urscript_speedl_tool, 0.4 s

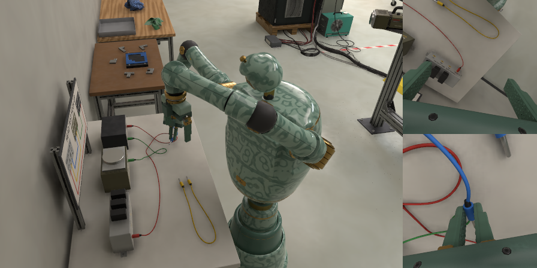R -159 1130 1447, -12 94 -31, 94 1 -33, 14. L -82 682 920, 0 100 0, 59 0 -80, 110. Base. Camera 1180, 0 61 79, 100 0 0

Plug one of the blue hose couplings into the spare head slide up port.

speedl(in_tool([-0.221, 0.012, 0.053, 0.24, 0.01, 0.67]), a=5) # right
rq_move(254) # right
speedl(in_tool([0.000, 0.000, 0.000, 0.00, 0.00, 0.00]), a=5) # left
rq_move(0) # left
set_base([0.000, 0.000, 0.000])
